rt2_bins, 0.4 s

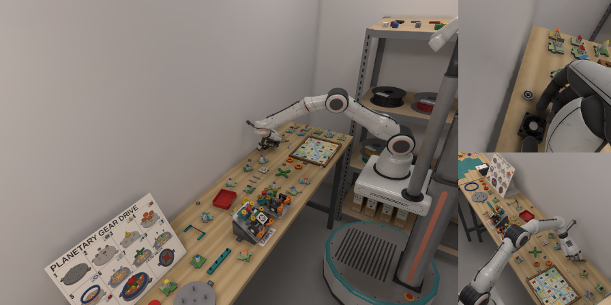R 785 49 5, 33 -7 -94, -18 -98 1, 29, tips 23 32 154, 23 102 157, 9 62 105, -14 57 93, -30 56 84. Base. Camera -60 1421 1004, 54 -65 -54, -80 -60 -8

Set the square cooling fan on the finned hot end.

0 128 128 124 128 128 128 209 129 133 127 129 126 128 128 128 128 128 128 128 128 128 128 128 128 128
